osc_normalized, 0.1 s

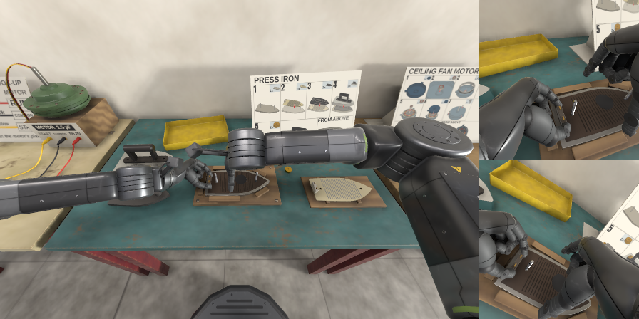R 485 28 76, -1 11 -99, 100 3 -1, 72, tips 15 -12 123, 15 105 124, 6 43 74, -10 40 66, -22 39 60. L 483 103 37, 2 -62 -78, -100 -3 0, 17, tips 16 -25 123, 16 -70 125, 6 -44 71, -10 -40 63, -21 -39 56. Base. Head 0 37. Camera 165 1 479, 68 0 -73, 0 -100 0

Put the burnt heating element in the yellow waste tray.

[0.000, 0.000, 0.000, 0.000, 0.000, 0.000, -0.50, 0.000, 0.000, 0.000, 0.000, 0.000, 0.000, 0.000, 0.000, 0.000, 0.000, 0.000, 0.000, 0.000, 0.000, 0.000, -0.001, 0.000, 0.033, 0.000, 0.000, 0.000, 0.96, 0.000, 0.000, 0.000, 0.000, 0.000, 0.000, 0.000, 0.000, 0.000, 0.000, 0.000, 0.000, 0.000, 0.000, 0.000, 0.000, 0.000, 0.000, 0.000, 0.000]
